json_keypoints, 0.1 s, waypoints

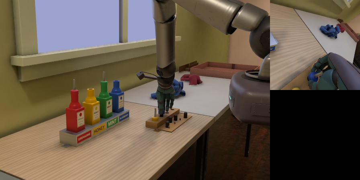R 423 -396 57, 0 0 -100, 18 -98 0, 22, tips 15 29 124, 21 65 125, 4 66 125, -12 60 122, -28 62 109. Base. Camera 190 869 458, 26 -94 -24, -96 -27 1
{"arm": {"points": [423.3, -395.3, 177.0, 419.0, -375.0, 57.0, 426.5, -416.0, 57.1], "thumb": [15.2, 28.7, 124.0], "index": [21.0, 65.0, 125.5], "middle": [3.9, 65.9, 125.0], "ring": [-12.4, 60.3, 121.9], "little": [-27.9, 61.8, 109.3]}, "base": [0.0, 0.0, 0.000]}

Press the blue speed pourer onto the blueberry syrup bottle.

{"arm": {"points": [428.4, -394.9, 207.2, 425.4, -381.2, 87.2, 430.9, -408.6, 87.2], "thumb": [16.2, 38.4, 121.8], "index": [20.3, 57.6, 123.5], "middle": [4.0, 61.1, 123.7], "ring": [-12.4, 59.5, 121.9], "little": [-27.8, 61.1, 109.3]}, "base": [-0.6, -0.5, 0.000]}
